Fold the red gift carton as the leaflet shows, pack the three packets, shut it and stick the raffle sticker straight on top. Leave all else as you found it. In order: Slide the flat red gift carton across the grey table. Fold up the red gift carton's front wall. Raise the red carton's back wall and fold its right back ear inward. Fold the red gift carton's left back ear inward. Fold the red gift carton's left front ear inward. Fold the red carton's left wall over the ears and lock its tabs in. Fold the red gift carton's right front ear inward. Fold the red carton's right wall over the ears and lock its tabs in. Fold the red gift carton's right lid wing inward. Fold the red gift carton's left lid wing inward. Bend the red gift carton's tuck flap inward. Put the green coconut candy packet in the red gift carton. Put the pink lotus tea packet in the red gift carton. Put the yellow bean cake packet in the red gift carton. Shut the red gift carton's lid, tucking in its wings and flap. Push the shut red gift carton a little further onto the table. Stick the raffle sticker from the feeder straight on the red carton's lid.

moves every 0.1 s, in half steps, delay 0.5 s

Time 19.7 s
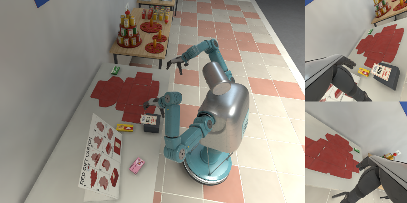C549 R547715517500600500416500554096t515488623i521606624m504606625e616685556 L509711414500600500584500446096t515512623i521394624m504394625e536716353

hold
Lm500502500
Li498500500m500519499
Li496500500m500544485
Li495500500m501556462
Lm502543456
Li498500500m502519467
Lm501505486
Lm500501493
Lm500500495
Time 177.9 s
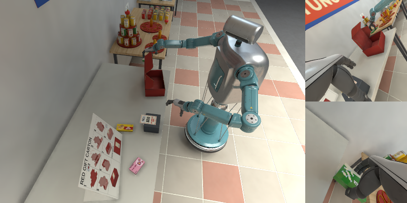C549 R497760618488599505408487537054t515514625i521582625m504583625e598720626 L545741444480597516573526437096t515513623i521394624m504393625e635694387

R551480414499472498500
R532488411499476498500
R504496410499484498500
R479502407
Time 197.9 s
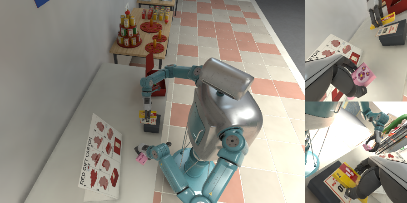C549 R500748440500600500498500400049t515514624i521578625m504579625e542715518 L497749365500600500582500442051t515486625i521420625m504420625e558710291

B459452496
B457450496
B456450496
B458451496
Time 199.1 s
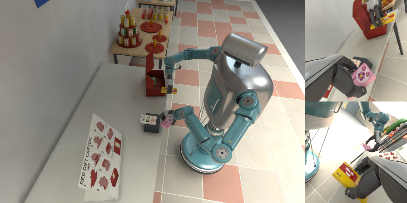C549 R543748504500600500495500400049t516514624i521578625m504578625e587715581 L537748429500600500580500440051t514486625i521420625m504420625e595710353

B501489499
B501477498
B501465498
B500455497
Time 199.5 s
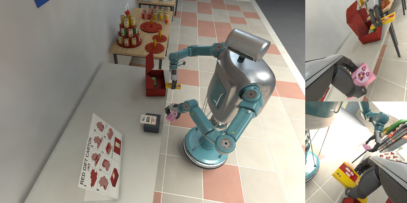C549 R549748514500600500494500400049t516514624i521578625m504578625e593715589 L543748438500600500580500439051t514486625i521420625m504420625e600710362

B500447496
Rt499511499 B501441496
B501437496
Lt502488499 B501435496
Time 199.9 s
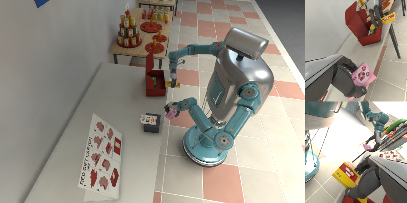C549 R548748522500600500494500400049t516514624i521578625m504578625e592715598 L541748447500600500579500439051t514486625i521420625m504420625e599710370

B501435496
B501436496
B501440496
B501447496
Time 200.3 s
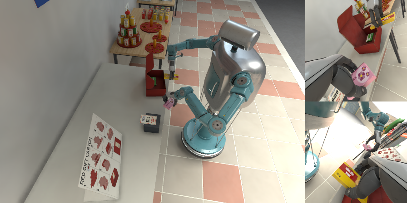C549 R545748552500600500493500400049t515514624i521578625m504578625e591715624 L538748477500600500578500438051t514486625i521420625m504420625e595710396

B500455497
B500463497
B500474498
B501485499
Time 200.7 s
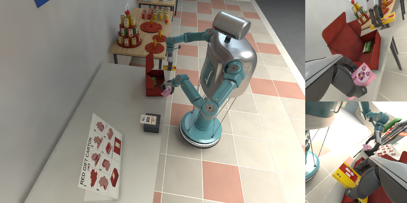C549 R544748578500600500492500400049t515514624i521578625m504578625e590715653 L536748503500600500578500437051t516486625i521420625m504420625e591710425

hold
hold
hold
Lt500489499i500506500
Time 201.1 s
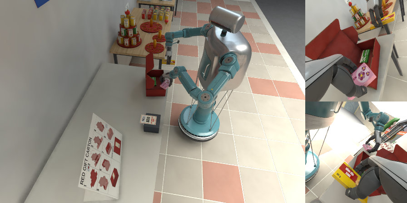C549 R543748596500600500491500400049t515514624i521578625m504578625e590715670 L534748521500600500577500436051t516486625i521420625m504420625e589710442

hold
hold
hold
L484504509500484500500
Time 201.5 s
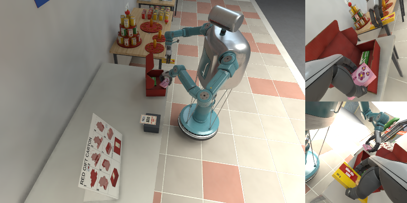C549 R543748596500600500491500400049t515514624i521578625m504578625e590715671 L534748521500600500577500436051t516486625i521420625m504420625e589710443

L466510516500468500500
L459514521500460500500
Rt501511499i499493500 L459514521500460500500
L461512521500460500500
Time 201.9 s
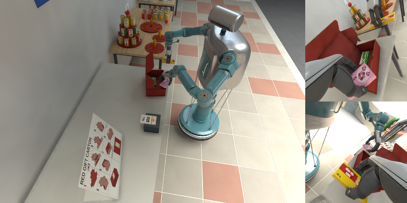C549 R543748597500600500491500400049t515514624i521578625m504578625e590715671 L534748521500600500577500436051t515486625i521420626m504420625e589710443

L459512521500460500500
L459514521498460501500
L458514520498460501500
L458512520501460502500
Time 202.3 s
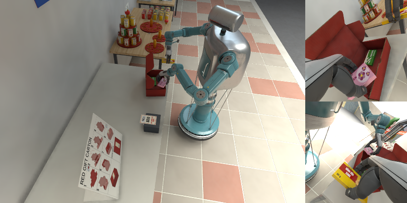C549 R543748597500600500491500400049t515514624i521578625m504578625e590715671 L526751525500600500591500458051t515486625i521420626m504420625e583714451

L463510520501464502500
L476508514500476500500
L489504505498490501500t499489498m500504499
L497500499
